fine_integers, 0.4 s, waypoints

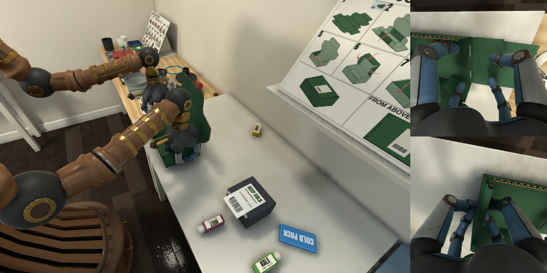R 657 -106 20, 0 0 -100, 57 82 0, 8, tips 0 -15 173, 13 5 171, 1 13 171, -13 -6 170. L 652 144 49, 0 -17 -99, -74 67 -11, 98, tips 0 47 179, 73 3 180, -2 -70 179, -48 0 179. Base. Camera 478 -599 651, 36 62 -70, 88 -47 3
65651,-10596,2012,9444,29943,36,790,0,-1483,17330,1279,454,17148,83,1268,17132,-1327,-593,17017,65229,14400,4923,12338,-28043,2351,9774,0,4709,17904,7308,338,17964,-224,-7026,17888,-4752,-12,17885,0,0,0

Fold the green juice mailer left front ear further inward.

65541,-10645,1035,9519,29965,-57,0,0,-606,16835,-146,4,16348,43,-170,16287,-214,8,16413,66102,23551,5923,12684,-29426,5257,10879,0,4685,17899,8089,62,17831,228,-7855,17871,-4744,-13,17891,2,2,1
